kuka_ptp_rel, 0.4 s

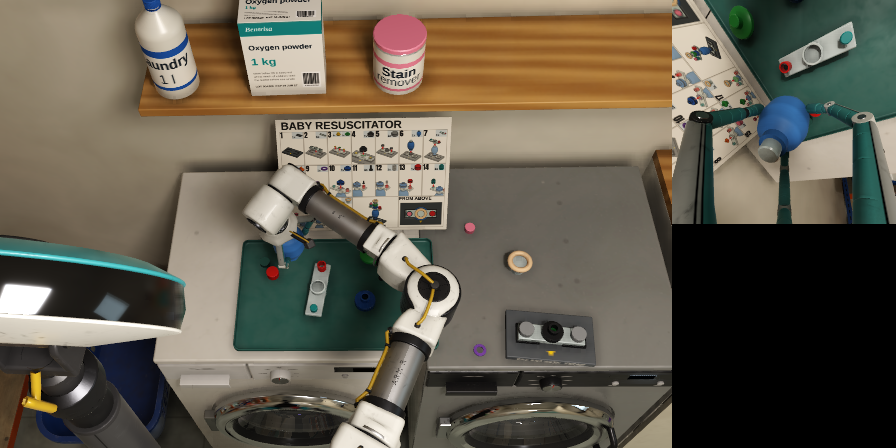R joints 93 29 -86 84 -107 85 116, 663 -60 139, 34 -3 -94, -46 87 -19, 71, tips 0 -40 199, 37 22 199, -36 22 199. Torso joints 360. Base. Camera -194 -260 1564, 54 5 -84, 4 -100 -4

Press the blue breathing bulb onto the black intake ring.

PTP_REL {A1 0.17, A2 14.13, A3 1.10, A4 9.18, A5 1.12, A6 1.83, A7 1.02}
GRIP(56.3)
